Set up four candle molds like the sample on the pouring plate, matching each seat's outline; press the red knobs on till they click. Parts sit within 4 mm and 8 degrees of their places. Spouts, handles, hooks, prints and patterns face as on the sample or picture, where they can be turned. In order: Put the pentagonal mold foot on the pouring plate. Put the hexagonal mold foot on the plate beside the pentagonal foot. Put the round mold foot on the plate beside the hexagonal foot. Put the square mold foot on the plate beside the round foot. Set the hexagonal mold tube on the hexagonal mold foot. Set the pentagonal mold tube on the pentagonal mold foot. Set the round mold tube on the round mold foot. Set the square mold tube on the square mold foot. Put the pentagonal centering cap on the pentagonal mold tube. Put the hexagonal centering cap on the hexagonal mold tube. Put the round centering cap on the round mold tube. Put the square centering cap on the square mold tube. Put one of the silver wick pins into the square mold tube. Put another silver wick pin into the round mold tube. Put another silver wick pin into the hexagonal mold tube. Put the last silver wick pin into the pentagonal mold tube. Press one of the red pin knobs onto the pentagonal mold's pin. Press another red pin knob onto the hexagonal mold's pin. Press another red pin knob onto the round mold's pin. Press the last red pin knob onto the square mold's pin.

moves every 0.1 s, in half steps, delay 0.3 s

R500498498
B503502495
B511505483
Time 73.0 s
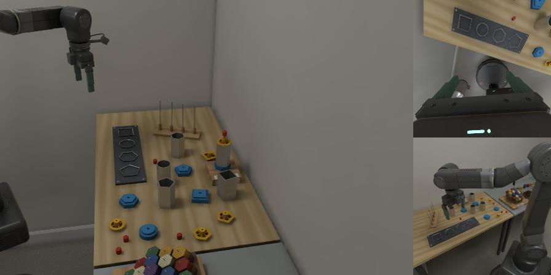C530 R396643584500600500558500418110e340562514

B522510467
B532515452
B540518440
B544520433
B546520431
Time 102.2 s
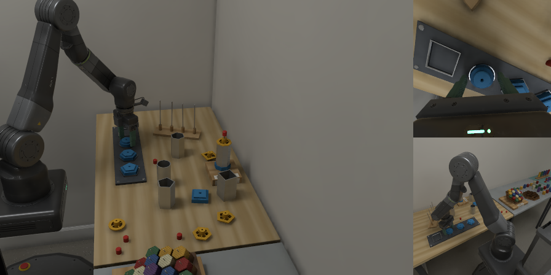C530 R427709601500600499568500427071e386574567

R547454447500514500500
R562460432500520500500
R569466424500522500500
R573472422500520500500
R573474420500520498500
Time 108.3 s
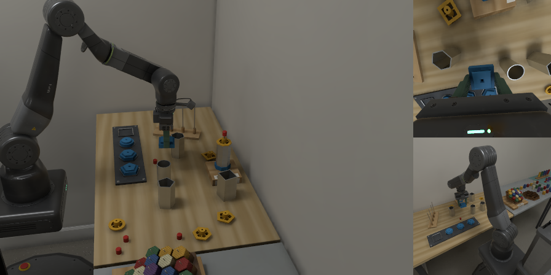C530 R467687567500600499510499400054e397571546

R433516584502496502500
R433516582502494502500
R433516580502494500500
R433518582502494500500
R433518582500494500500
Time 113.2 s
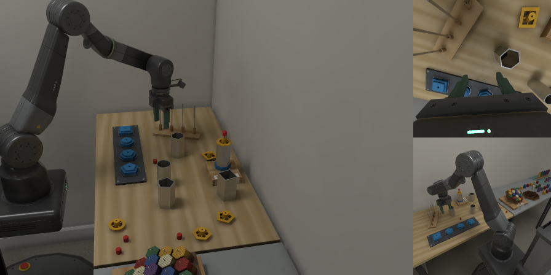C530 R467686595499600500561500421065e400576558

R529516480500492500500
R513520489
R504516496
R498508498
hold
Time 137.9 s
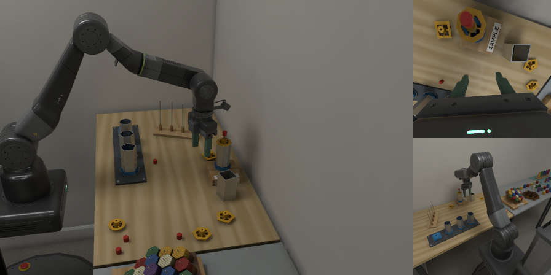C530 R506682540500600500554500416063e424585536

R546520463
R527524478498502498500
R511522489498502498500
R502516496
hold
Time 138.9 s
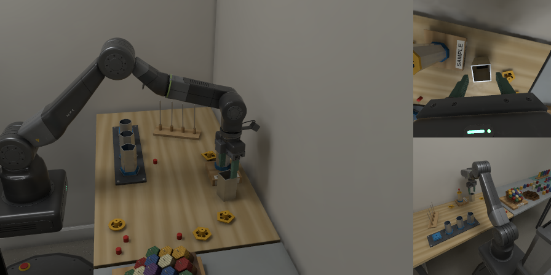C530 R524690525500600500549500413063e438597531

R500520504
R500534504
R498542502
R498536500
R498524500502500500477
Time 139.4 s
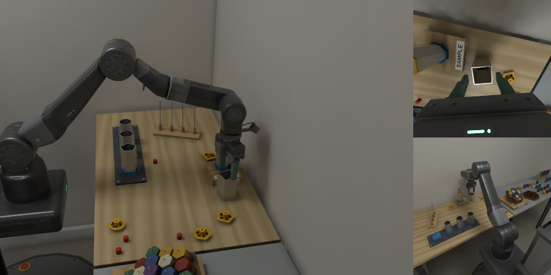C530 R525694526500600500549500413063e440599532

R498512500
R498506500
hold
hold
hold
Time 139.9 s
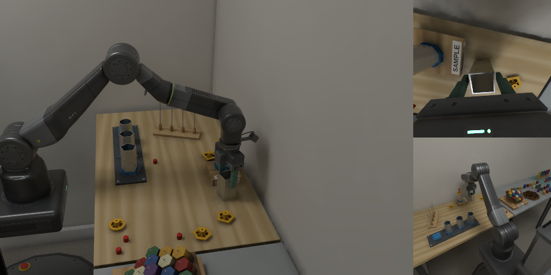C530 R525700526500600500549500413047e441601532

hold
R498496500500500500490
R498484500
R496464504
R487438511
R475420523
R460418536500502500500
R449424547500504500500
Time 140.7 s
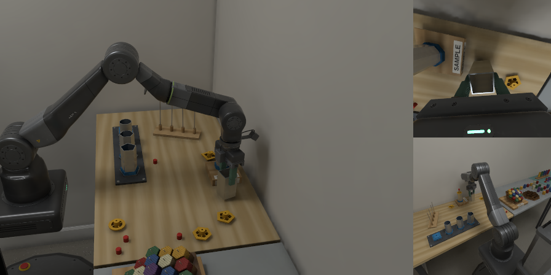C530 R524696527500600501549501413047e439598532

R438434558500506500500
R430444564500506500500
R426454568500506500500
R424460570500506500500
R423466574500506500500
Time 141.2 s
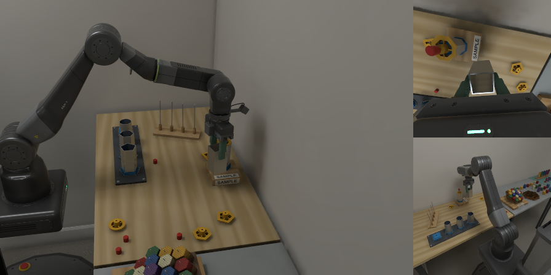C530 R512676538500600500546500411047e423584536

R421470573500506502500
R421476573500506502500
R421478573502506500500
R421480573502506500500
R419480573500506500500
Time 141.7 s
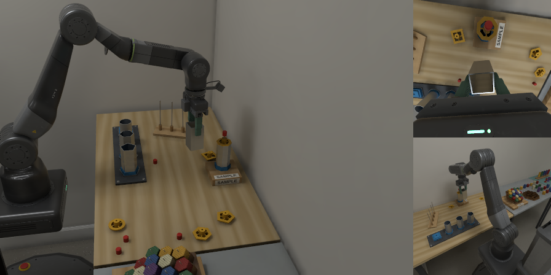C530 R492667558500600500541500409047e405573541

R419480573500506500500
R419480573502506500500
R421480573502506502500
R421480573500506502500
R421482573500506500500
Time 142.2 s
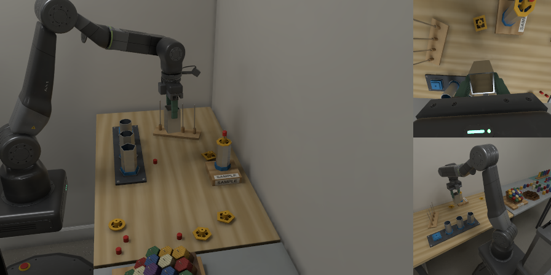C530 R470662578501600500535500406047e390568544

R420484571502506500500
R419490573502506500500
R419496573502506500500
R421506573500506502500
R424516570500506502500
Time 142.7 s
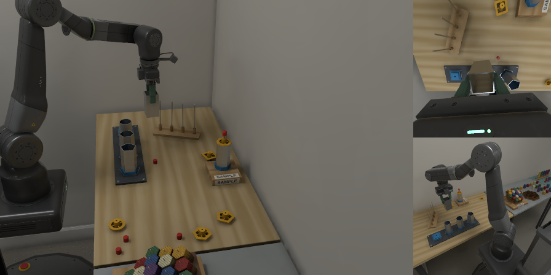C530 R449658598500600500530500405047e379565546

R432530562502506500500
R441542555502506500500
R451558545
R460570536500502500500
R473578522502502500500
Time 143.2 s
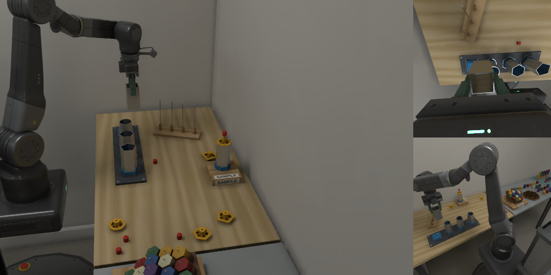C530 R429663616501600500524500403047e375566553

R483576513
R492564506
R496546502500500500500
R498528498
R498516498
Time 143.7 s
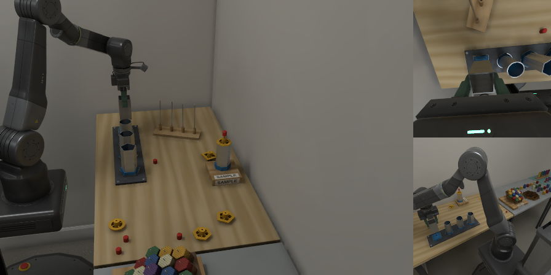C530 R421682624500600501522501403047e376571564

hold
hold
hold
R500504498
R500514498
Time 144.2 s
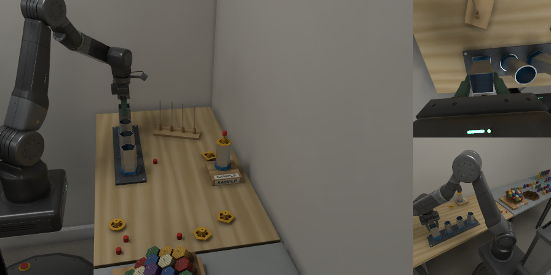C530 R421688624500600500522500403047e377572566

R500524498
R500530498
R500528498
R500522498
R500518498
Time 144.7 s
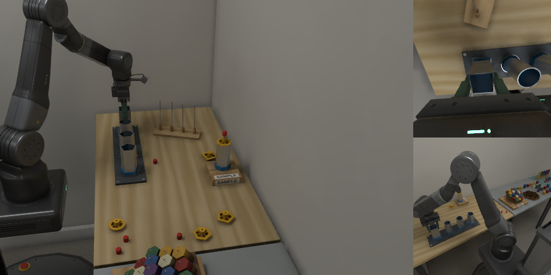C530 R421693625500600500522500403048e379574569

R500514498500500500510
R502510498500500500509
R502500498
R502496498
R500494498
hold
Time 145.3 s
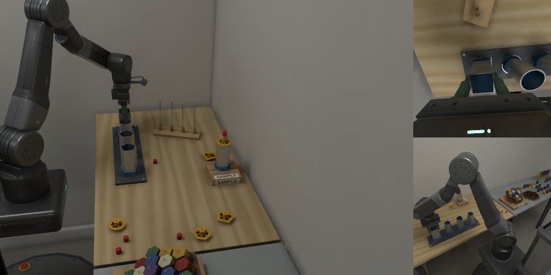C530 R421694625500600501522501403056e379574569

hold
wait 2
R500496498
R500482498
R500468498
R500454494
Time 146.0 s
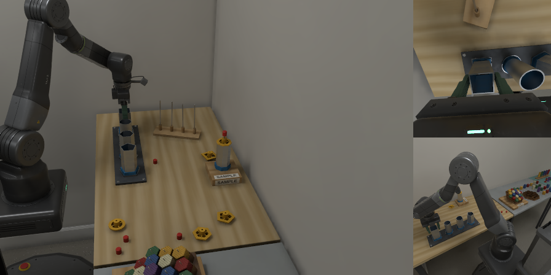C530 R421693625500600501522500403057e379574569

R507450488500500500475
R524458469
R541474448
R554488427
R563496418
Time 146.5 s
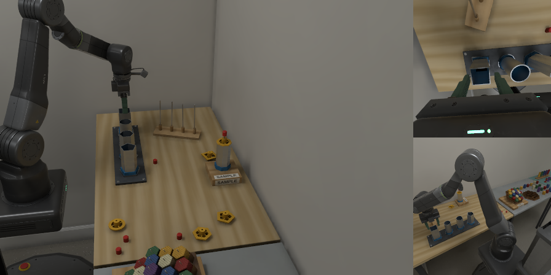C530 R424683622500600501522501403057e377570562

R567502414
R567506412
R567508412
R567508412
R565510414
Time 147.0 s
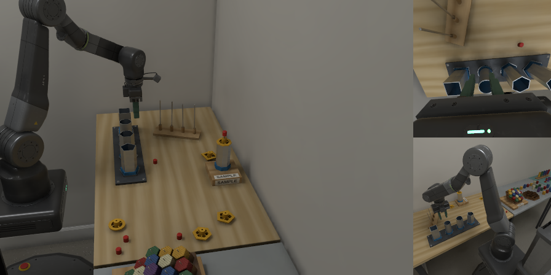C530 R440682601500600501522501403032e383568553

R565512414
R567512412
R567512414
R565512414
R565512414
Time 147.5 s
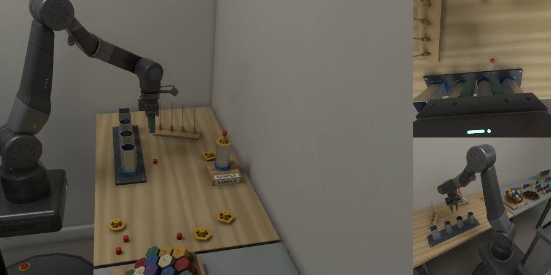C530 R458685578500600501522501403032e392569547

R567512414
R565512414498502500500
R565512414
R565512414
R565512414
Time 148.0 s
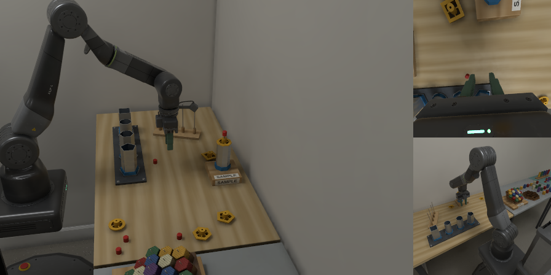C530 R477689555500600501522501402032e405573541

R565512416
R565512416
R565512416
R565514414
R565516414
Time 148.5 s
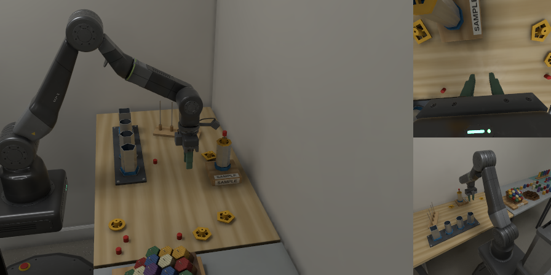C530 R495692532500600501522501402032e419580533

R565518416
R563518418
R561520421
R554524431
R539528448
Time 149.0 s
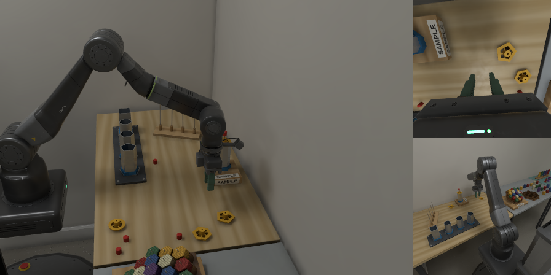C530 R513697509500600501522501402032e434592523

R524528467
R511524485
R502518496
R498508502
hold
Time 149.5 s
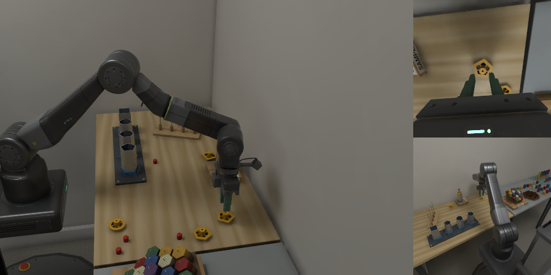C530 R523705497500600500522500402032e443602517

R498498502
hold
R498502502
R500512502
R502522502
R502528502
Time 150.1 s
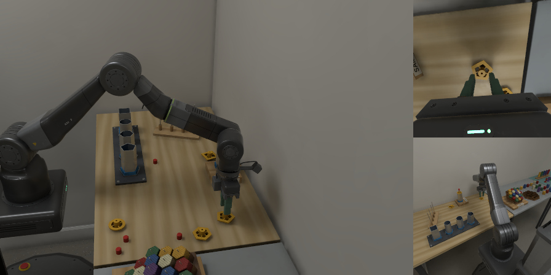C530 R523706497500600500522500402032e444603517

R500528502500500500479
R498518502
hold
hold
hold
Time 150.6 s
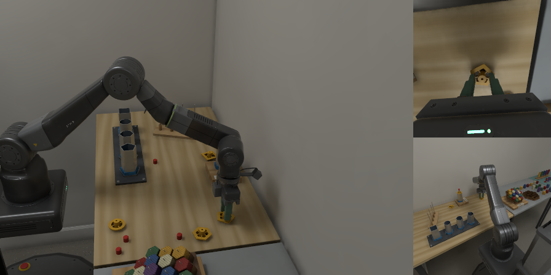C530 R523713497500600500522500402025e446606517

hold
R498496502
R494486504500498500490
R485472509
R463458524500494500500
R440452538500490500500
R423450551500486500500
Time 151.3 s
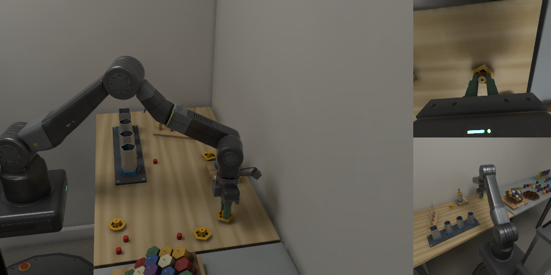C530 R522710498500600500522500403017e444604517

R414454557500484500500
R410456559500484500500
R410460559500484502500
R410460559500484502500
R410462559500484502500
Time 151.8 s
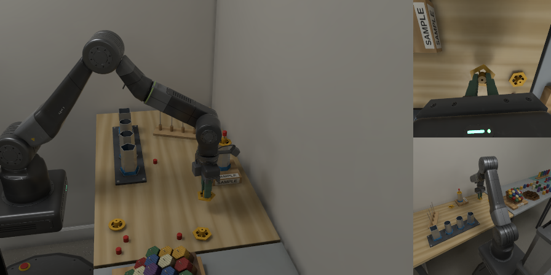C530 R502698511501600500534500406017e427586524

R408462559502484500500
R408464559502484500500
R408464559500484500500
R410464559500484502500
R410466561500484502500
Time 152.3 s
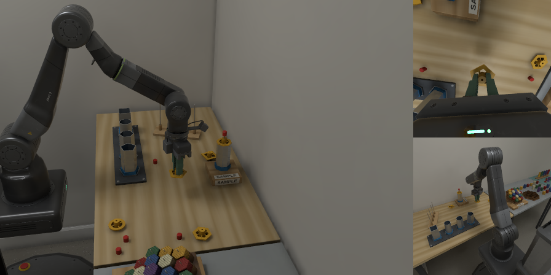C530 R478688527501600500548500412017e406572530

R408468561502482502500
R408468559502482500500
R410472557500484500500
R417478553500486500500
R429486548502488502500
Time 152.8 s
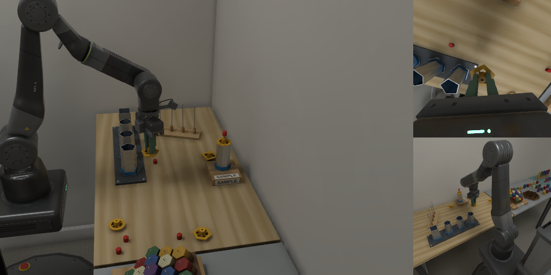C530 R454680543500600500561500421017e382563531

R450500533502492502500
R469512520500494502500
R487516509
R496514504
hold
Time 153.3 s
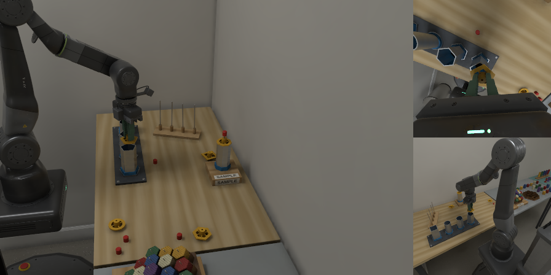C530 R438678553500600500569500427017e370561529

hold
hold
R500504498
R500512498
R500520500
R500524500500500498500
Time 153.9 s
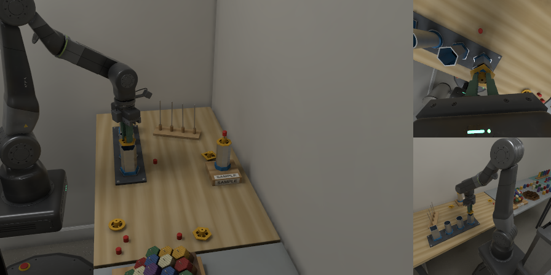C530 R437680554500600500569500428017e371561530

R500520500
R500514500500498500511
hold
hold
hold
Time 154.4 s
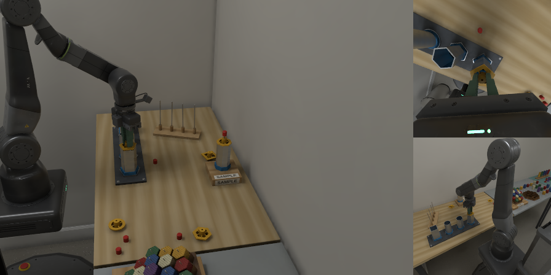C530 R437685554500600500569500428017e375562532

hold
hold
R500496498502500500504
R500484498
R500470496500502498500
R507462488
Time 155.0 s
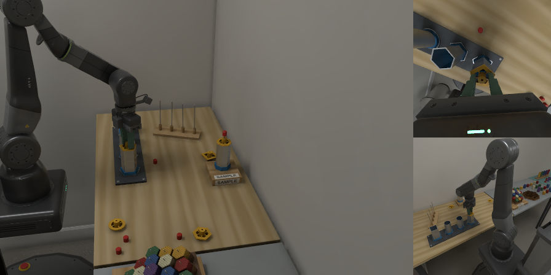C530 R437685554500600500570501428032e375562532

R519462477500502500500
R539474456500506502500
R554488439500508500500
R562504428500508500500
R565514422498508500500
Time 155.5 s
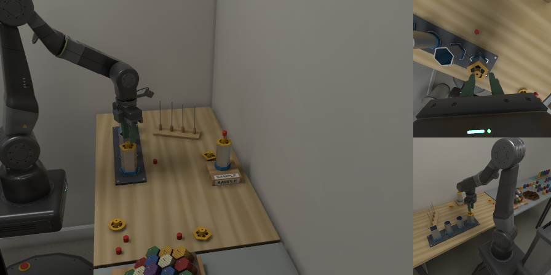C530 R442677548500600501568500426032e372561529

R567520422498510500500
R567524422498510500500
R567526422500508500500
R567526424500508498500
R567524424498510498500
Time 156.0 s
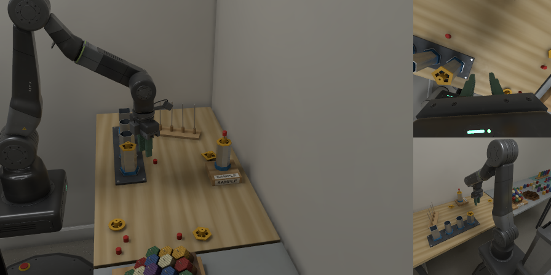C530 R459680528500600501561501421032e387564528

R565524424498510500500
R565526424498508500500
R565528424500508498500
R565528424500508498500
R563528424498510500500
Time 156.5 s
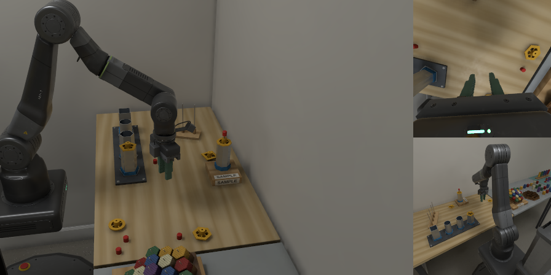C530 R478688508499600501555501416032e406572522

R563528426498510500500
R562530428500508498500
R558532431500508498500
R550534441498508498500
R537534456
